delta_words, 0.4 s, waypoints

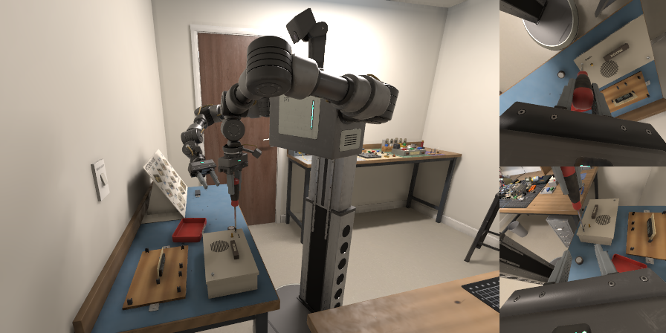R -161 317 870, 51 54 -67, -80 1 -60, 44. L -54 283 728, 1 100 -1, -53 0 -85, 29. Base. Camera 518, 0 27 96, 100 0 0

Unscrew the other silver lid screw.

R right 0 L left 1 up 5 away 1 cw 48 close 29 B500500500
